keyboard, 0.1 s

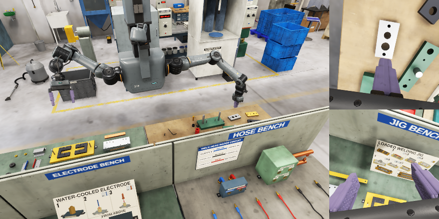R -602 631 885, 15 81 -57, -77 -26 -58, 94. L 615 1073 1377, 0 100 0, 32 0 -95, 0. Base. Camera 2072, -2 62 78, 100 3 0

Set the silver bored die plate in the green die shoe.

L> d2 f8 w1 z40
